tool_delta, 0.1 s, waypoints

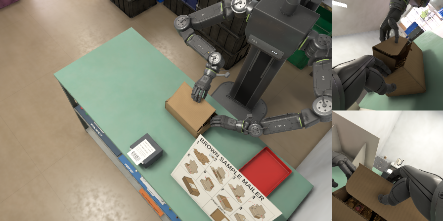R 223 1135 694, -9 87 -48, -63 -42 -65, 38, tips 14 18 104, 18 67 106, 3 70 105, -11 73 102, -23 74 92. L 299 1206 597, -56 81 19, 76 59 -26, 26, tips 13 -20 104, 17 -59 105, 3 -59 105, -11 -59 102, -23 -61 92. Base. Camera 2084, 4 88 48, 100 -4 0

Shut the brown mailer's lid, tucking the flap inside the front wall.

R496500514487492497483t498504499i500493499m500494499r500489500l500490500 L500505506498500500485t500500500i500516496m500500500r500499500 B500500500
